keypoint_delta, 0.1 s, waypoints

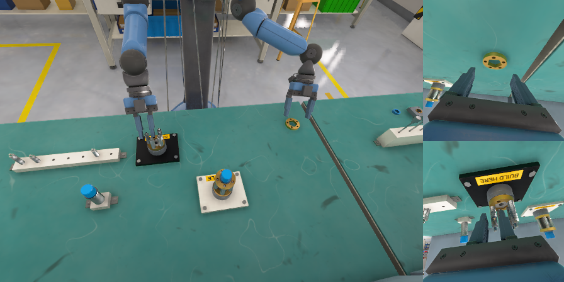R -178 544 394, 15 76 -64, 97 0 22, 26. L 388 574 545, -4 80 -60, 100 0 -6, 78. Camera 629, 6 82 57, 100 -7 0

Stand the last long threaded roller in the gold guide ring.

R497495509500501500500501500 L500500499
